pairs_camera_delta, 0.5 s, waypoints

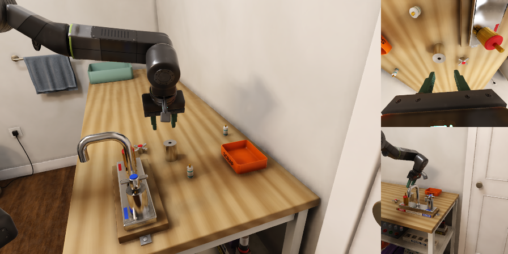R -81 -8 736, -8 59 81, -97 13 -19, 47. Camera 1262, -5 -90 -44

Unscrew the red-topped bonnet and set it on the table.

position x=-63 y=+0 z=-50 rotation rx=-23.3 ry=+45.7 rz=+29.0
